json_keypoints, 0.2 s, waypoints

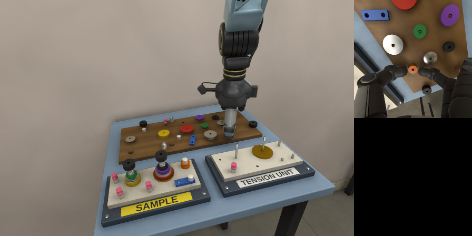R 576 -276 24, 2 -3 -100, 46 -88 4, 24, tips 0 -25 158, 30 123 159, 0 22 160, -30 122 159. Base. Camera 307 201 382, 64 -59 -50, -71 -70 -8
{"arm": {"points": [573.1, -271.8, 144.2, 565.6, -256.1, 23.4, 586.1, -295.2, 25.1], "thumb": [0.0, -25.0, 157.9], "index": [30.3, 122.8, 158.7], "middle": [0.0, 22.4, 160.3], "ring": [-30.3, 122.4, 159.0]}, "base": [0.0, 0.0, 0.000]}

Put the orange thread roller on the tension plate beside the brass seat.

{"arm": {"points": [572.2, -271.9, 143.7, 565.3, -257.4, 23.0, 584.6, -294.1, 24.7], "thumb": [0.0, -23.0, 157.9], "index": [30.3, 124.9, 156.8], "middle": [0.0, 20.4, 160.3], "ring": [-30.3, 124.4, 157.0]}}
